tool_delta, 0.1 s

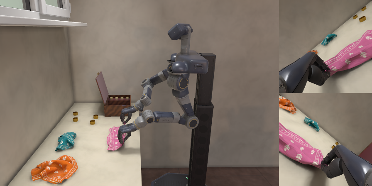R -120 686 1487, -28 96 -1, -96 -28 -2, 0, tips 15 35 123, 21 47 124, 5 45 124, -12 47 122, -27 49 109. L -112 686 1215, -28 96 -1, 96 28 2, 0, tips 15 -34 123, 21 -47 125, 4 -42 123, -12 -47 122, -28 -49 109. Base. Camera 1542, 0 29 96, 100 0 0

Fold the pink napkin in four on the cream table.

R500483508502500500500t504534483i497479489m500491494r500500500l500501500 L500516508498501500500t504467483i497521488m501506496r500499500l500499500 B500500500
